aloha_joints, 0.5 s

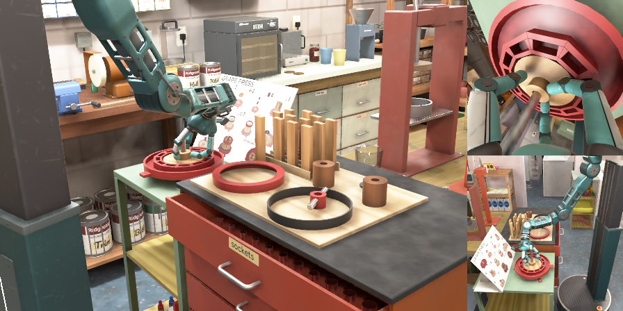R joints -7 27 57 56 -66 125, 521 198 -11, -18 40 -90, -61 -76 -22, 48, tips 0 -43 152, 11 6 137, -36 21 153. Torso joints 834. Base. Camera -541 -871 481, 73 61 -32, 63 -77 -4
[-0.117, 0.469, 0.992, 0.985, -1.153, 2.189, 0.32, 0.000, -0.043, 0.152, 0.011, 0.006, 0.137, -0.036, 0.021, 0.153, 0.834, 0.000, 0.000, 0.000]

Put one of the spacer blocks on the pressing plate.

[-0.117, 0.447, 1.140, 0.943, -1.225, 2.302, 0.33, 0.000, -0.043, 0.152, 0.011, 0.006, 0.137, -0.036, 0.021, 0.153, 0.834, 0.000, 0.000, 0.000]
